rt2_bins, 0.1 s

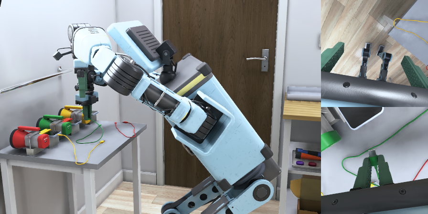R 514 -359 97, 4 -4 -100, -66 -75 0, 14. L 491 106 322, 0 0 -100, 0 -100 0, 110. Base. Camera 381 1585 621, -11 -96 -24, -99 12 -1

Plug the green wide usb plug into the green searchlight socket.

0 138 141 125 128 127 142 255 128 128 128 128 128 128 0 128 128 128
